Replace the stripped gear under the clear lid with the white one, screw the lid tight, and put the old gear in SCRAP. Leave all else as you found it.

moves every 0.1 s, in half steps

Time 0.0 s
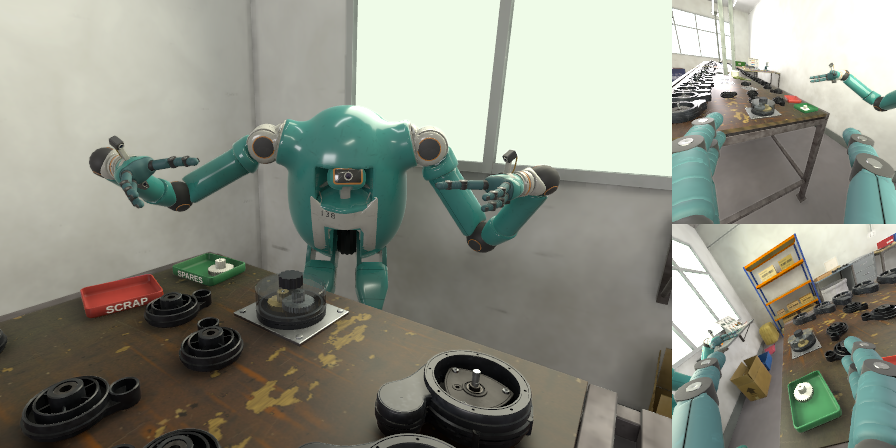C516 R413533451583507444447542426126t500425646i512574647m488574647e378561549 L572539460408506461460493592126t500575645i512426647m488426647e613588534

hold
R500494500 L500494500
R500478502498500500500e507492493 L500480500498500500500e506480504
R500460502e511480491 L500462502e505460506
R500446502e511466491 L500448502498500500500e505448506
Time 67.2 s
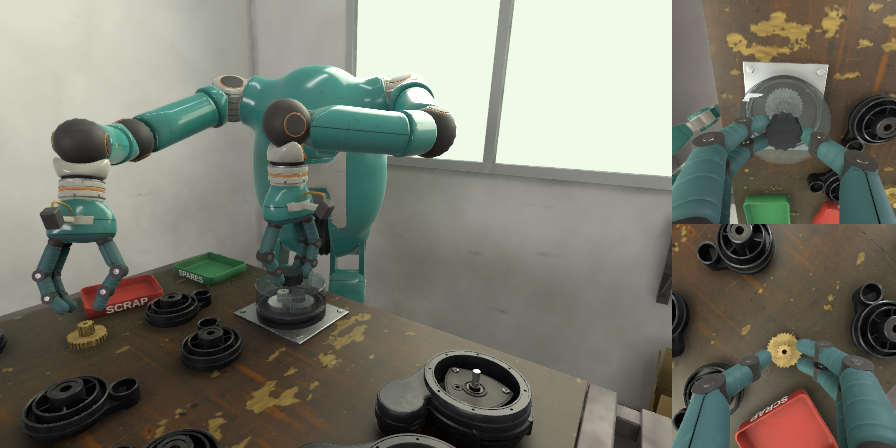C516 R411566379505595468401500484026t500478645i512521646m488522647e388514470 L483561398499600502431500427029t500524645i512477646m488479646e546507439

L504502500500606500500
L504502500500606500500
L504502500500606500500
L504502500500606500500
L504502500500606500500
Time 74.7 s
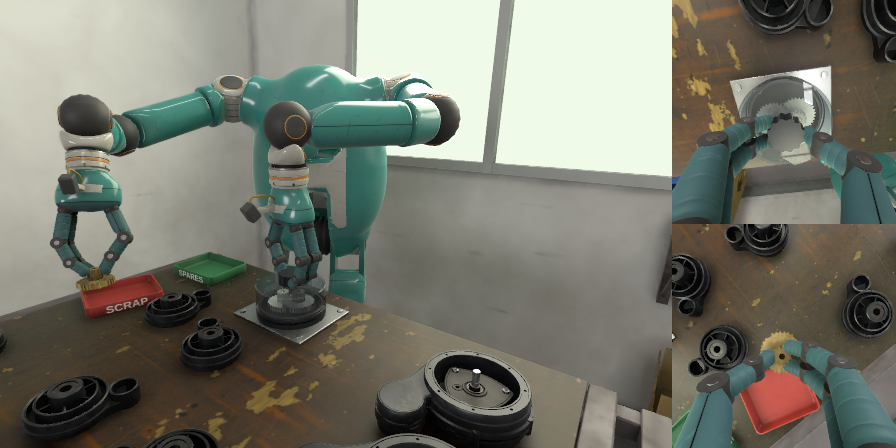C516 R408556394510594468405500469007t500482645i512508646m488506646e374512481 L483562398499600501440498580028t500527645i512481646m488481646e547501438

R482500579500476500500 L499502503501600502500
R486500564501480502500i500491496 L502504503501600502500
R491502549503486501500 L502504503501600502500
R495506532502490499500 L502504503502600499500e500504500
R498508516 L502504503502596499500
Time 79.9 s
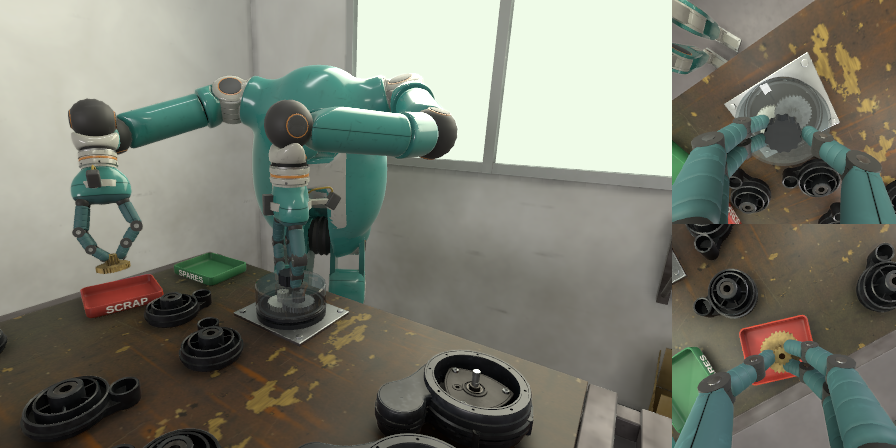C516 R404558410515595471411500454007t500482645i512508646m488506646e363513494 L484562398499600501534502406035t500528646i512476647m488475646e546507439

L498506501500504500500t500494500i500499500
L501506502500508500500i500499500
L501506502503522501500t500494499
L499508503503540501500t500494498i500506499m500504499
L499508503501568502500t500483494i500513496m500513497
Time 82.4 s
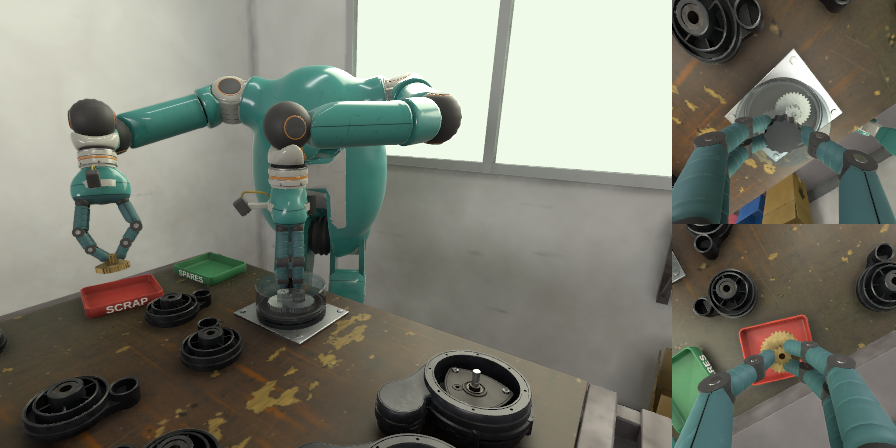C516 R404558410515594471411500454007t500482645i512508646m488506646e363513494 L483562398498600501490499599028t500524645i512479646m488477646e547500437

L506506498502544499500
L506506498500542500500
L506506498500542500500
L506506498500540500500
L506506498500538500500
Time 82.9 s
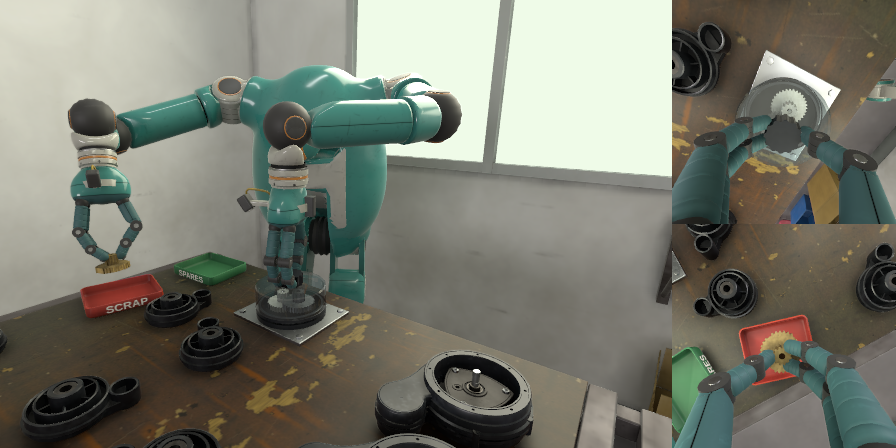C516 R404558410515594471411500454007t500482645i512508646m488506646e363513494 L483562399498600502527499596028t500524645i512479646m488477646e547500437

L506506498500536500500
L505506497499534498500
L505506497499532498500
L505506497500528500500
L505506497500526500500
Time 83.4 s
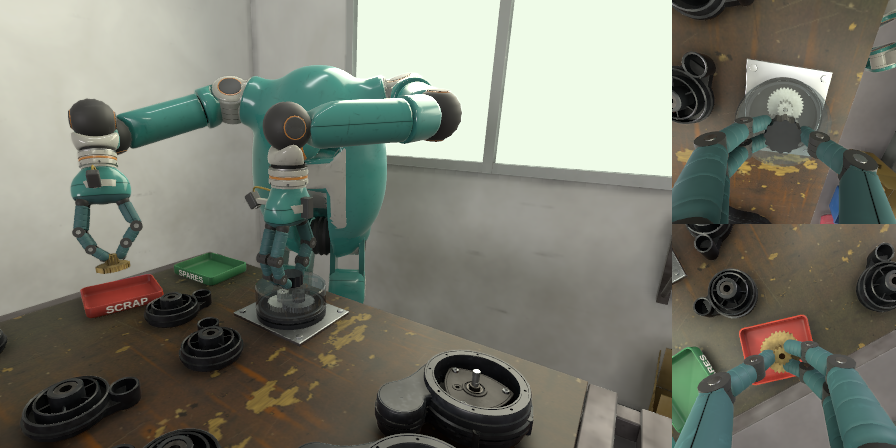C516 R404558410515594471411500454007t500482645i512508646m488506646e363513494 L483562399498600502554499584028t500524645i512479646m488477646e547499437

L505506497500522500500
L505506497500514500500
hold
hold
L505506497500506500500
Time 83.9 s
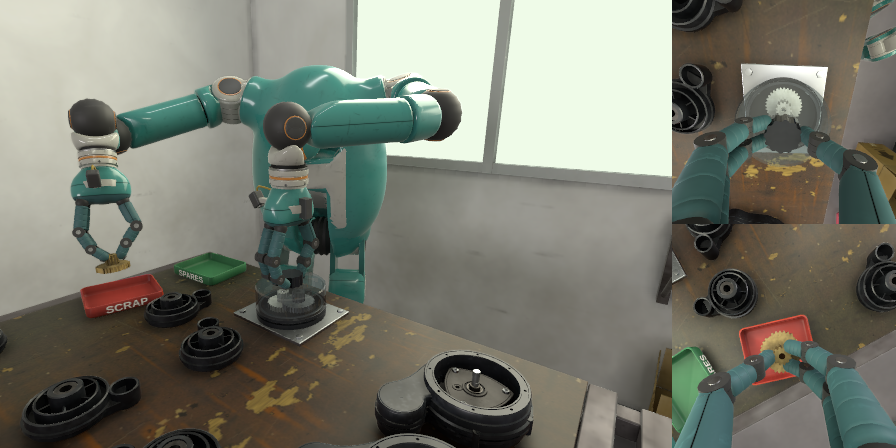C516 R404558410515595471411500454007t500482645i512508646m488506646e363513494 L483562399498600502562500578028t500523645i512479646m488477646e547499437

L505506497500514500500
L505506497500518500500
L505506497500518500500
L503506498499518498500
L503506498499518498500
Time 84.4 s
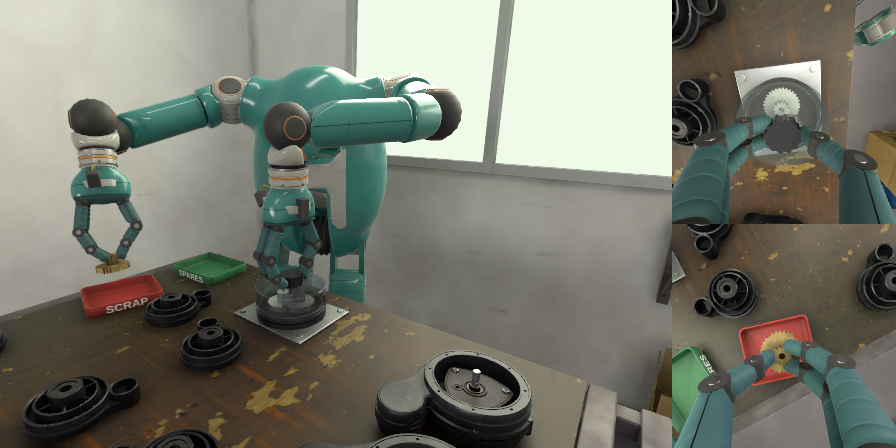C516 R404558410515595471411500454007t500482645i512508646m488506646e363513494 L483562399499600502574500567028t500523645i512479646m488477646e547498437

L505506497500512500500
hold
hold
L505504497500498500500t500479492i500515495m500516495
L504502495500492500500t500493498i500505499m500505499
L504502495500476500500t500501500i500499500m500499500
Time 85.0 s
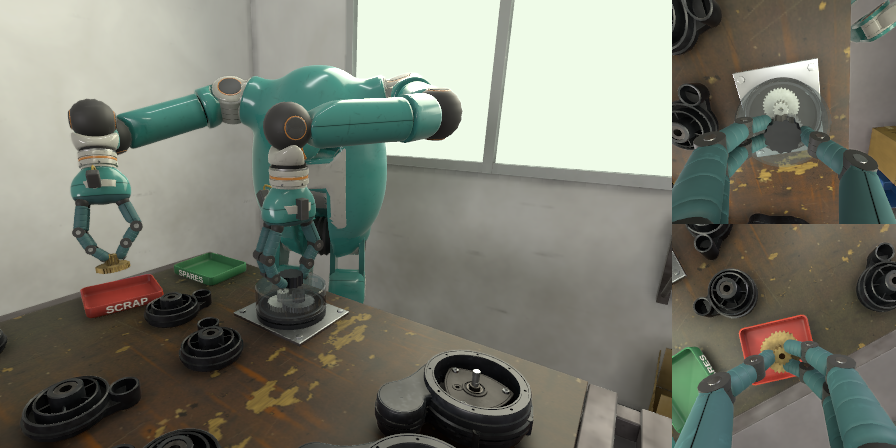C516 R404558410515595471411500454007t500482645i512508646m488506646e363513494 L483562399498600502575500566029t500524645i512478646m488476646e547498437

L504500495499458498500t500502500i500498500m500498500
L505500497499430498500t500503500i500497500m500497500
L503500498500408500500t500504500i500496500m500496500
L502502499500398500500t500506500i500493500m500495500
L500502500500396500500i500493500e498512504
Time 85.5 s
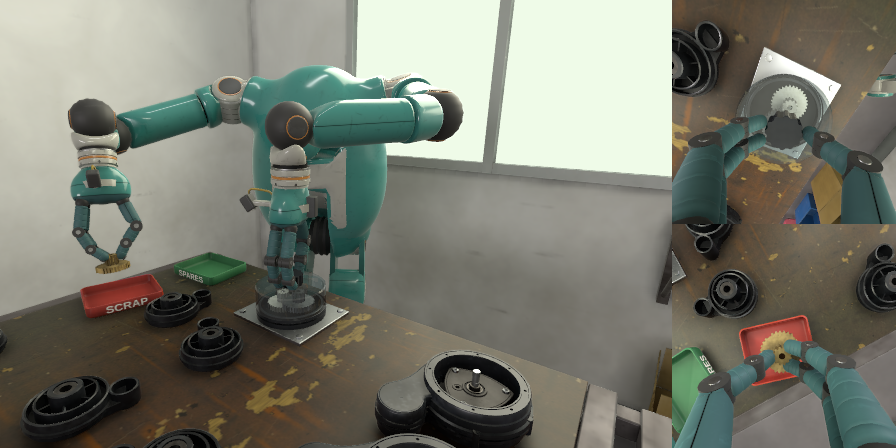C516 R404558410515595471411500454007t500482645i512508646m488506646e363513494 L484562398498600502528499596038t500529645i512474646m488472646e548499437

L498500501500396500500
L500500500502396499500
L500502500502396499500i500499500
L497502499500396500500i500501500
L498502501500396500500
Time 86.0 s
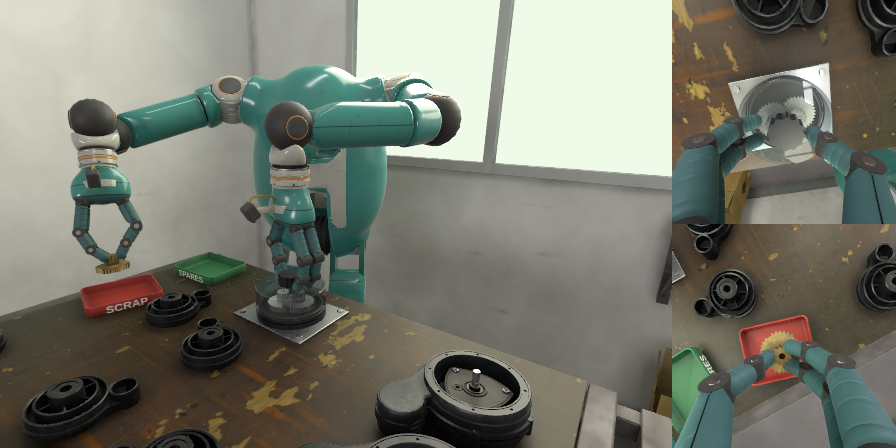C516 R404558410515595471411500454007t500482645i512508646m488506646e363513494 L484562398498600502430498571046t500532645i512468646m488469646e547501438

L500502500502396499500
L500502500502396499500
L500500500499396498500i500500501m500499501
R500500500 L501500502499396498500
L501500502500398500500
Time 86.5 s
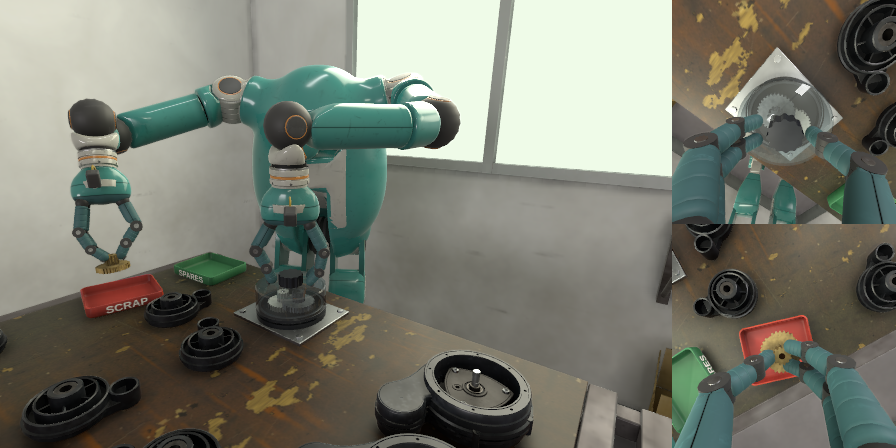C516 R404558410515595471411500454007t500482645i512508646m488506646e363513494 L484562398499600501401499483046t500532645i512469647m488468647e547502438

L500502500500396500500i500499500e498516501
L500502500502396499500
L500502500502396499500
L500502500500396500500
L498500501500396500500
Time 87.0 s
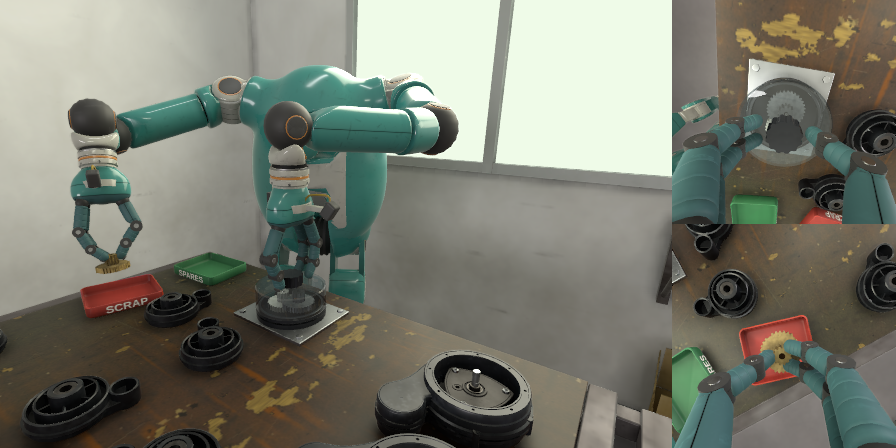C516 R404558410515595471411500454007t500482645i512508646m488506646e363513494 L484562398499600502457501410046t500532645i512469647m488468647e547505438

L498500501500396500500m500501499
L499500498500396500500
L500500500500396500500
L500500500500398500500m500499500
L500500500500396500500
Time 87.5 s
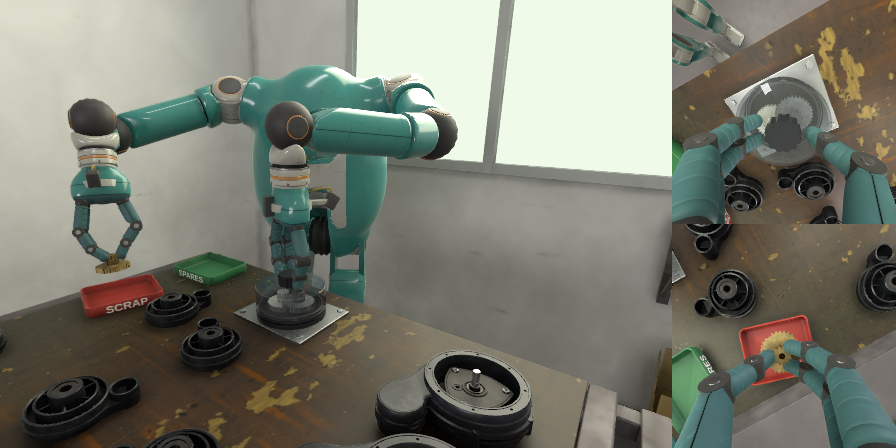C516 R404558410515595471411500454007t500482645i512508646m488506646e363513494 L484562398498600502550502413046t500532645i512469647m488469646e546508439

L500500500502396499500
L500500500502396499500e492518505
L500502500501398497500
L500502500499400498500
L499500498500420500500
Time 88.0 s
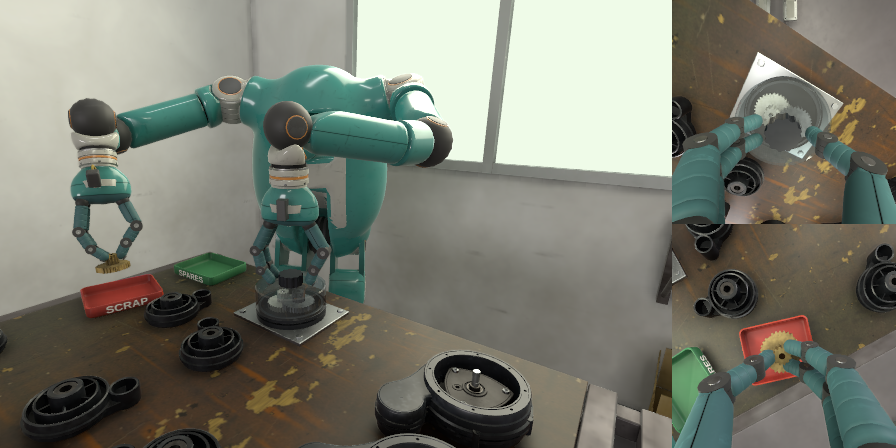C516 R404558410515595471411500454007t500482645i512508646m488506646e363513494 L484562398499600501600501490046t500532645i512469647m488469646e545512440

L500500500500444500500
Ri500492496m500496498 L500500500500470500500
hold
hold
Lt500496500i500504500m500504500
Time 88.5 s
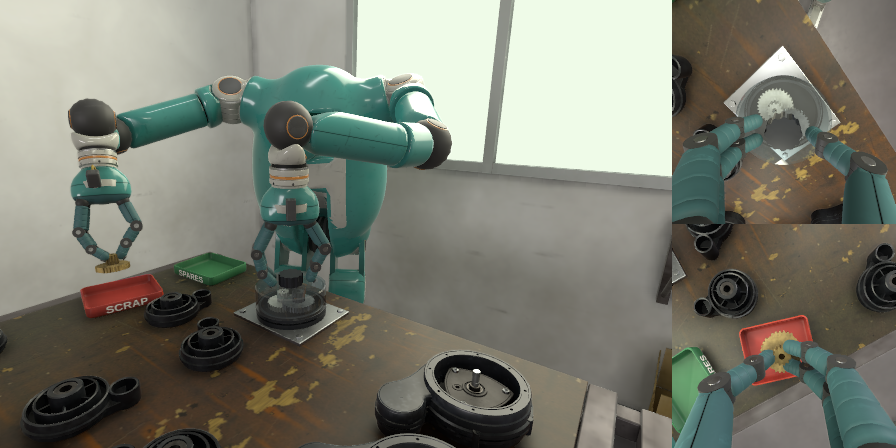C516 R404558410515595471411500454007t500482645i512507646m488506646e363513494 L484562398498600502599501517046t500532645i512469647m488469646e545512440

L500500500500502500500t500495500i500505500
L500500500500504500500t500495500i500505500m500504500
L500500500500504500500t500495500i500505500m500504500
L500500500500504500500t500495500i500505500m500504500
L500500500500504500500t500500501i500505500m500504500
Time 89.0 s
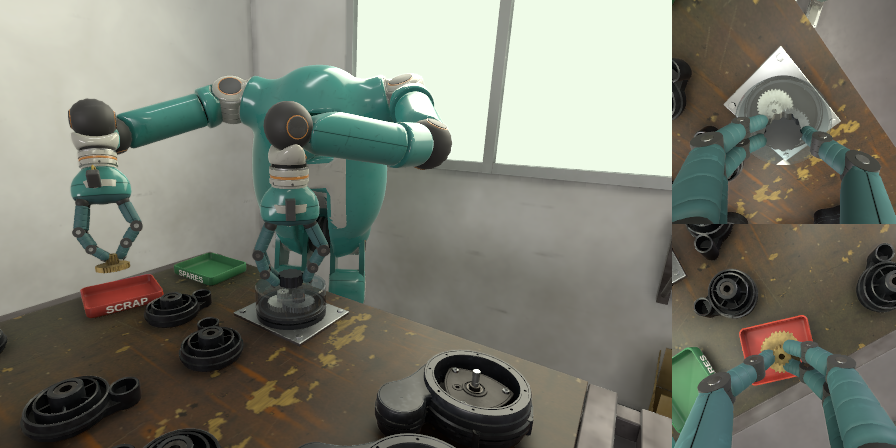C516 R404558410515595471411500454007t500482645i512507646m488506646e363513494 L484562398499600502599501514034t500526646i512475647m488474646e545512440

L500500500500504500500t500501500i500501500m500504501
L500502500500506500500m500504500
L500502500500522500500t500493498i500505498m500502499
L503502501500542500500t500482494i500513496m500509497
L503500501500568500500t500474490i500520493m500516494
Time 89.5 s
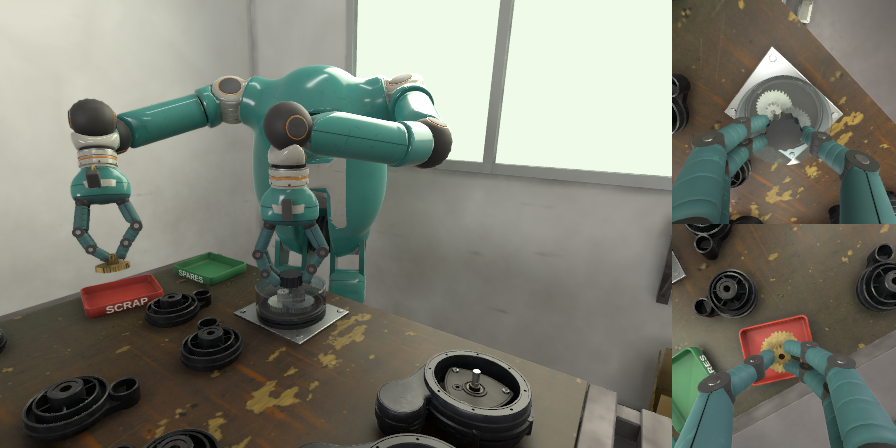C516 R404558410515595471411500454007t500482645i512507646m488506646e363513494 L483562398498600501600502497031t500525645i512476647m488477646e545512440

L501500502500588500500t500475490i500521493m500518494
L500500500500598500500t500474489i500524492m500520493
L501500502500602500500
L501500502500602500500
L501500502500600500500
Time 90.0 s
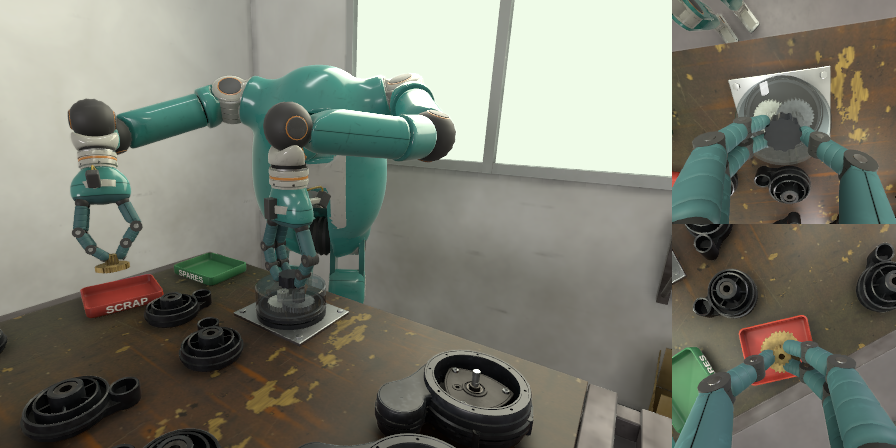C516 R404558410515595471411500454007t500482645i512507646m488506646e363513494 L483562398498600502561502421029t500524645i512477646m488478646e546508439

Ri500494497 L503500501500600500500
L504500502500602500500
L504500502498600501500
L506500501500600500500e504498500
L504500500500600500500
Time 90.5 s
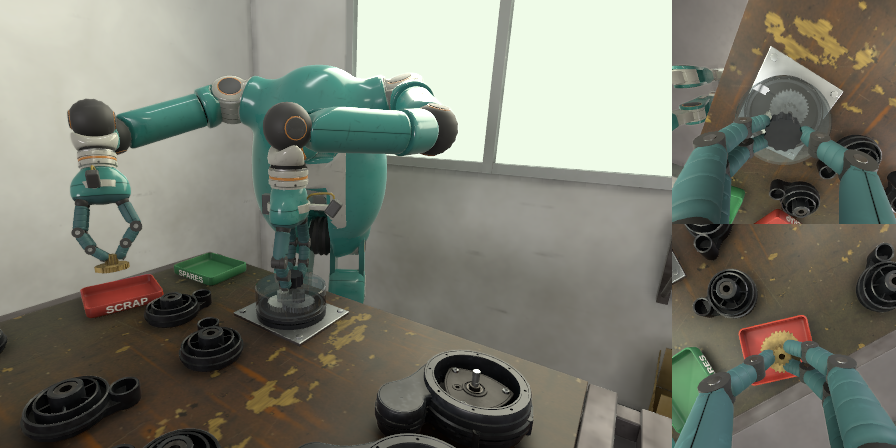C516 R404558410515595471411500454007t500482645i512508646m488506646e363513494 L483562398498600502473501404029t500524645i512477646m488478646e546506438

L504502500500602500500
L504502500498602501500
L504502500498600501500
L506502498500600500500
L506502498500602500500
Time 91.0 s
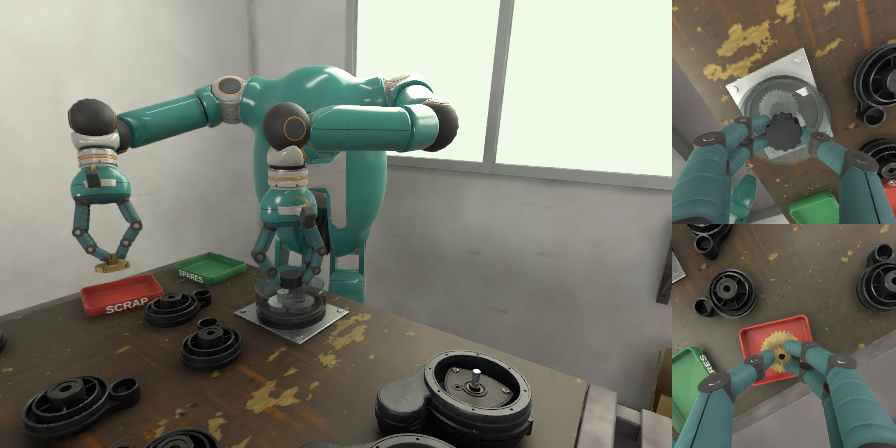C516 R404558410515595471411500454007t500482645i512508646m488506646e363513494 L483563398499600502406500465029t500524645i512477646m488479646e546503438

L505502497501602502500
L505502497499600503500
L505502497498600501500
L505502497500600500500
L503502498501600502500
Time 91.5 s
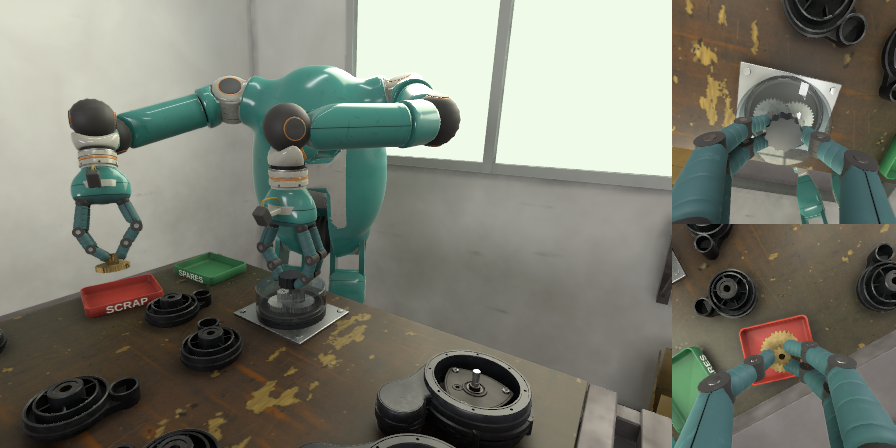C516 R404558410515595471411500454007t500482645i512508646m488506646e363513494 L483563399499600501412499547029t500524645i512477646m488479646e547501437

L503502498501596502500
L503502498500580500500
L503502498500558500500
L503502498501538502500
L500500500500500500500
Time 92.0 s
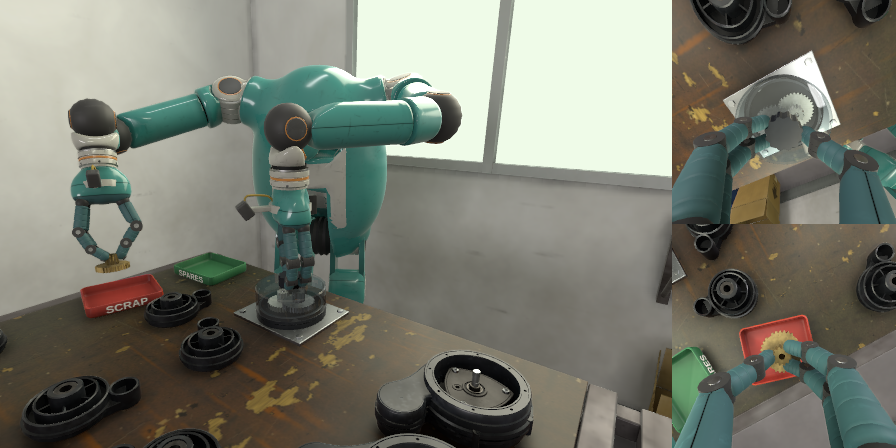C516 R404558410515595471411500454007t500482645i512508646m488506646e363513494 L484563399499600501463498593028t500524645i512477646m488480646e547500437

hold
hold
hold
hold
R500502500 Lt500474489i500521492m500516493
R502510503 L499500498500504500500t500487496i500510497m500508497
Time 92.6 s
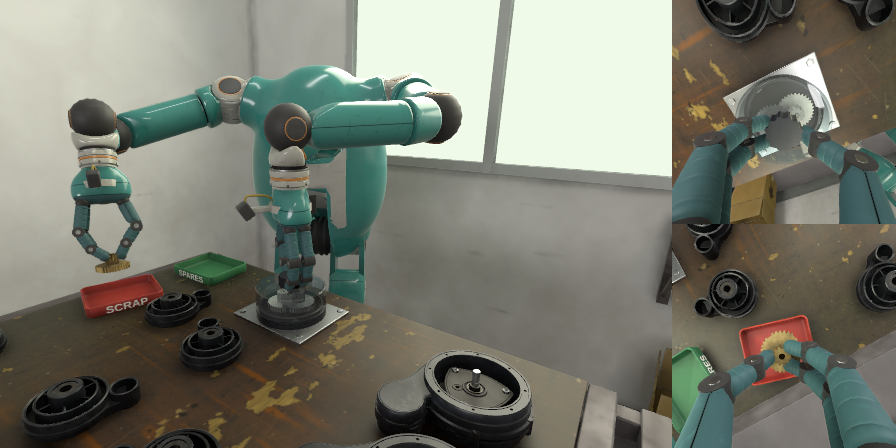C516 R404558410515594471411500454007t500482645i512508646m488506646e363513494 L483563399499600501458499591028t500524645i512478646m488480646e547500437

R504522507 Lt500501500i500500501m500500501
R508538512500498500500 L499500498500504500500t500502500i500499500m500499500
R509552513 L500498500t500502500i500497500m500497500
R507554510 L500490500500500500500t500503500i500496500m500496500
R502544503 L500478500500496500500t500508500i500490500m500489500
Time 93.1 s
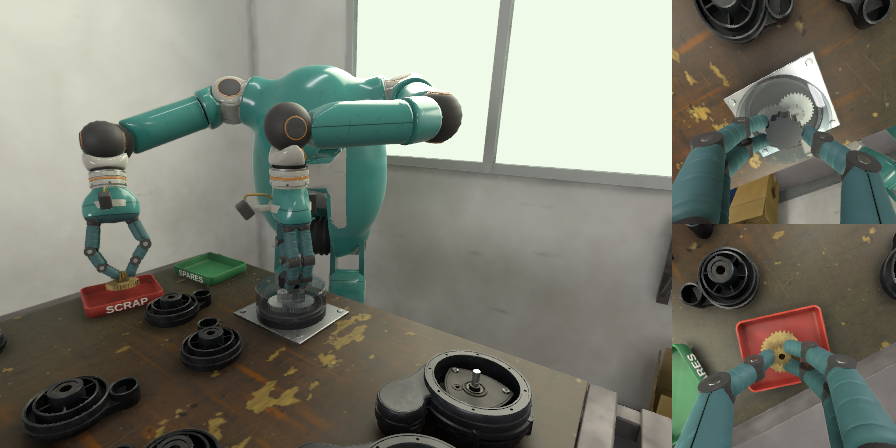C516 R406568413515595471412500453007t500482645i512508646m488506646e363518497 L483562398499600501460499592035t500528645i512474647m488477646e547499437

R500528500 L505456497t500510500i500490500m500488500
R500518500 L515440493496498500500t500506500m500491500
R500508500 L539440480488500503500
L568454468481500503500
Rt500509497i500493498m500494498 L583464459474500505500
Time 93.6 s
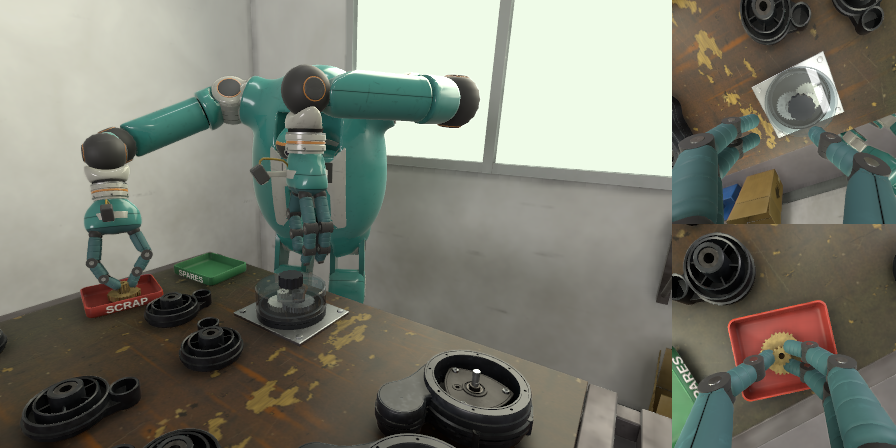C516 R406572413515594471412500453007t500482645i512508646m488506646e364519497 L492548394497600492458506591053t500536645i512465647m488465646e557492437

Rt500510496i500493497m500493497 L585472455473500506500
Rt500511496i500492497m500492497 L582478457474500505500
L575480461476500504500
L559482469479500504500
L546486475483500504500
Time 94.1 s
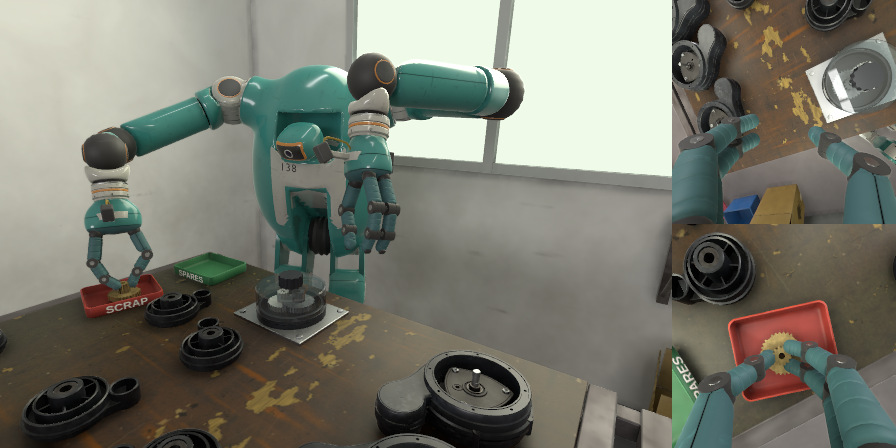C516 R406572413515594471412500453007t500483645i512508646m488507646e364519497 L512542383493595469457525587054t500536645i512465647m488465646e578489443

L531492482489500502500
L520496490496500500500
R500502500 L508498495
hold
hold
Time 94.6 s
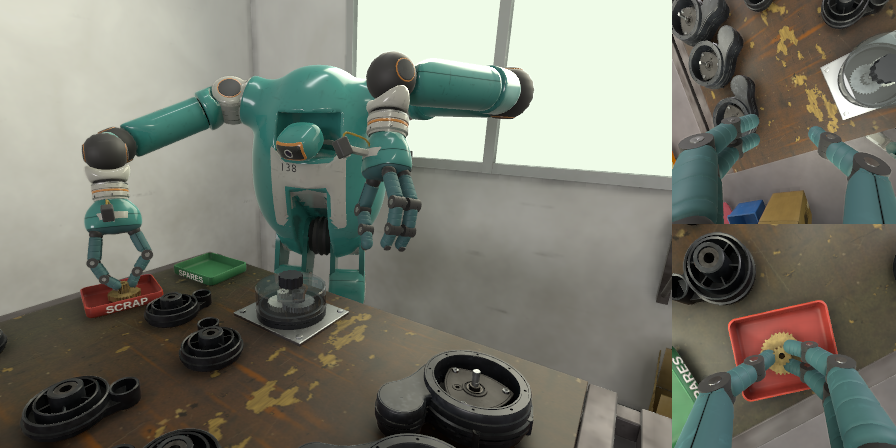C516 R406572413515595471412500453007t500483645i512508646m488507646e364519497 L517541380492593465457529586054t500536645i512465647m488465646e582489445

R500502500500502500500t500508497i500494498m500494498 L500500500
Rt500503499i500498499m500498499
R500500500500502500500t500499500i500501500m500501500
R500498500t500498500i500502500m500502500
R500490500500498500500t500497500i500503500m500504500
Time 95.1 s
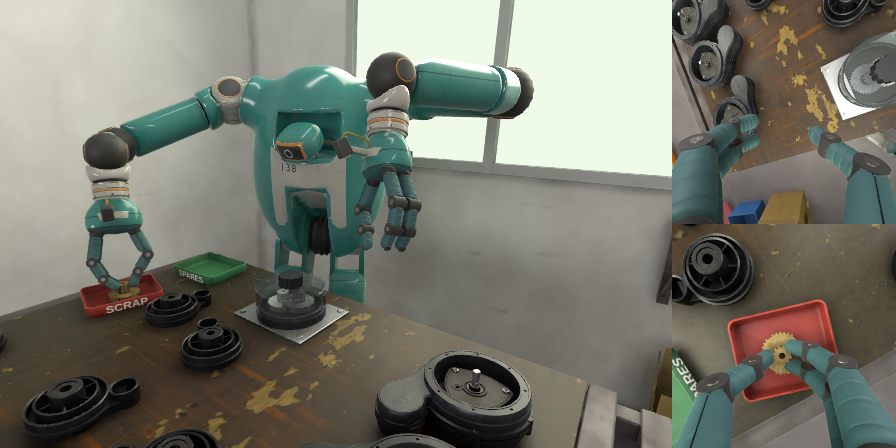C516 R406572413514595471411500454011t500481645i512510647m488508646e364519497 L517541380492593465457529586054t500536645i512465647m488465646e582489445

R500476500t500496500i500504500m500505500
R501452502t500488500i500516500m500518500
R501432509499500506500i500516500m500518500
R504424524497504514500t500495500i500513500
R505426537496508519500
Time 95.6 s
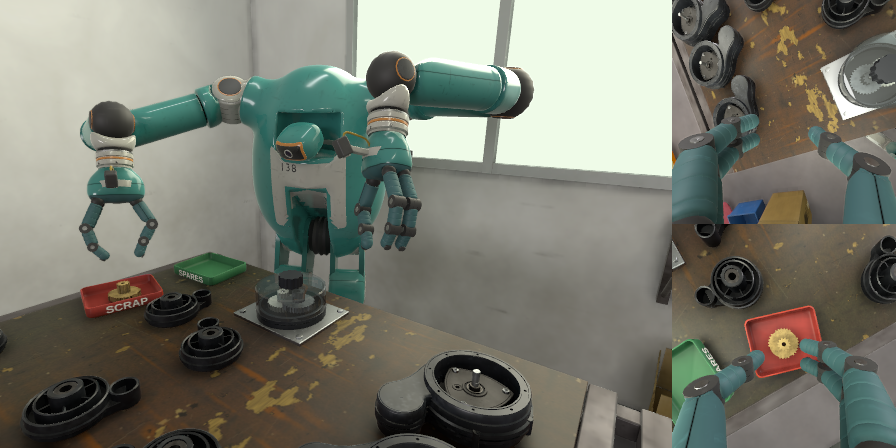C516 R406557416508595469411493455039t500470646i512526647m488527646e361513496 L517541380492593464457529585054t500536645i512465647m488465646e582489445

R504442540497508521500
R504458533496506519500
R505474523497504514500
R501484513
R500494507499502503500
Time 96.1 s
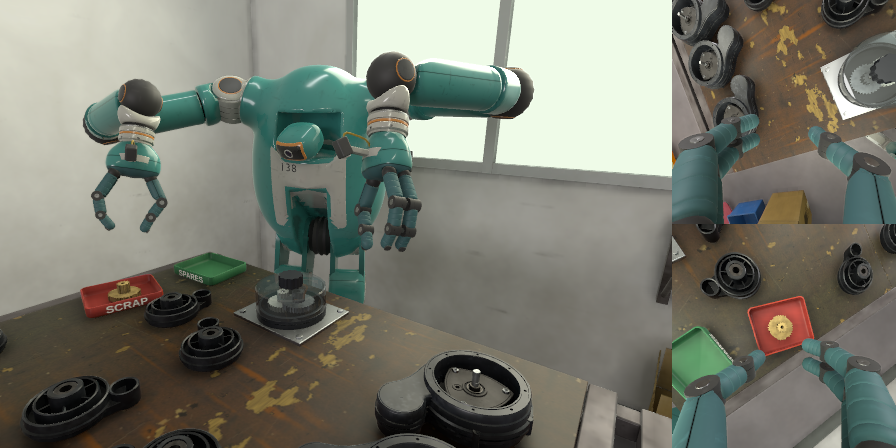C516 R407548423494594466411480460040t500471646i512528647m488528646e359506497 L517541380492593465457529586054t500536645i512465647m488465646e582489445

hold
hold
hold
hold
hold
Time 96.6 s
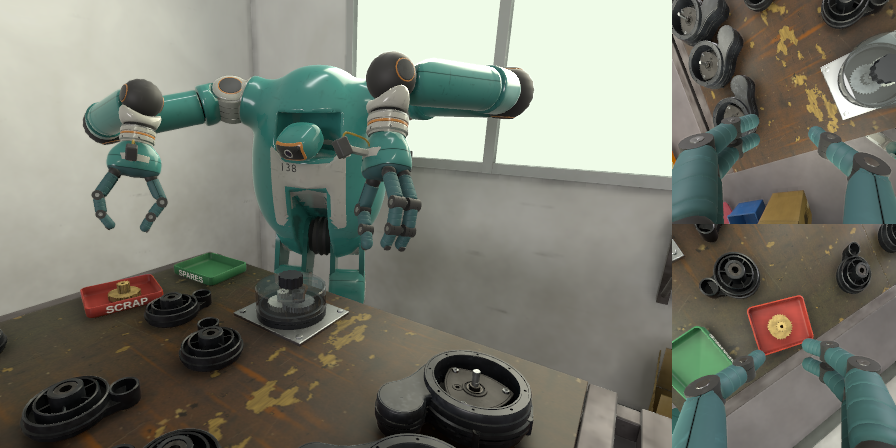C516 R407548423494594466411480460040t500471646i512528647m488528646e359506497 L517541380492593465457529586054t500536645i512465647m488465646e582489445

hold
hold
hold
hold
hold
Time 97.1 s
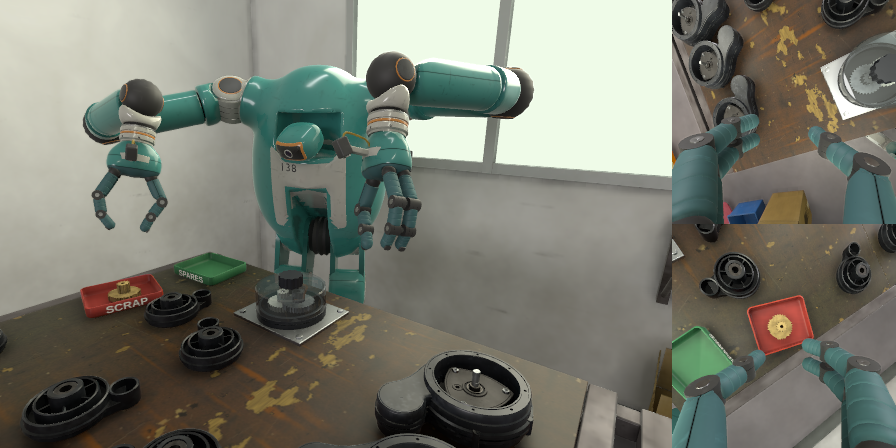C516 R407548423494594466411480460040t500471646i512528647m488528646e359506497 L517541380492593465457529586054t500536645i512465647m488465646e582489445

done
